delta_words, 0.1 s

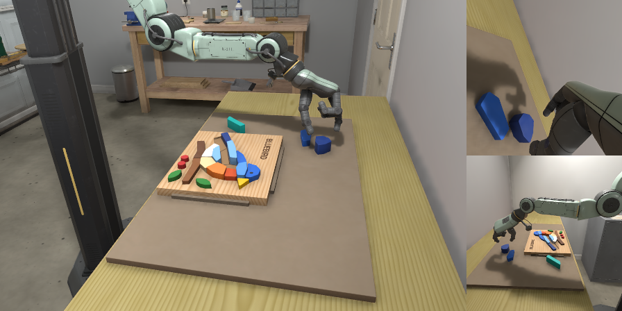R 237 420 945, 8 89 -44, 99 -4 12, 36, tips 20 18 149, 20 94 150, 8 53 89, -13 49 80. Base. Camera 509, -2 47 88, 100 4 0

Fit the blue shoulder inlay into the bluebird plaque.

R right 2 down 8 away 1 ccw 1 close 1t500500500i500500500m500500500r500500499 B500500500
